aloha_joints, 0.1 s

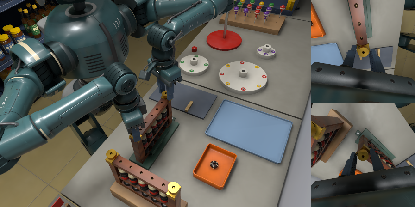R joints 100 43 -86 120 -78 95 13, 368 -137 168, 0 1 -100, -90 43 0, 34. L joints 104 26 -89 118 104 -91 -8, 336 44 170, 1 0 -100, -98 20 -1, 34. Torso joints 375. Base. Camera 743 -386 744, -51 47 -72, 74 67 -8
[1.814, 0.446, -1.548, 2.064, 1.814, -1.580, -0.146, 0.31, 1.742, 0.752, -1.499, 2.098, -1.369, 1.662, 0.231, 0.31, 0.375, 0.000, 0.000, 0.000]

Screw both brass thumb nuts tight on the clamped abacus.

[1.838, 0.449, -1.579, 2.066, 1.827, -1.548, 0.325, 0.31, 1.713, 0.750, -1.474, 2.097, -1.380, 1.678, -0.247, 0.31, 0.377, 0.000, 0.000, 0.000]
